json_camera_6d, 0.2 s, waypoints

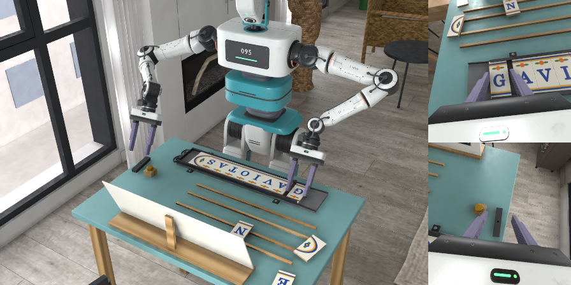R -314 31 2043, -22 97 3, -89 -21 41, 70. L 315 184 1856, -29 96 -2, -85 -24 47, 60. Base. Camera 1168, -4 -85 -52
{"right": {"position": [-0.314, 0.031, 2.043], "rotation": [-0.407, -0.064, -0.911, -0.887, -0.213, 0.410], "gripper": 0.070}, "left": {"position": [0.315, 0.184, 1.856], "rotation": [-0.448, -0.154, -0.881, -0.847, -0.243, 0.473], "gripper": 0.060}, "base": [0.000, 0.000, 0.000]}

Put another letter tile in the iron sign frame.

{"right": {"position": [-0.314, 0.031, 2.043], "rotation": [-0.407, -0.062, -0.912, -0.887, -0.213, 0.410], "gripper": 0.070}, "left": {"position": [0.310, 0.183, 1.859], "rotation": [-0.448, -0.154, -0.881, -0.845, -0.248, 0.473], "gripper": 0.060}, "base": [0.000, 0.000, 0.000]}
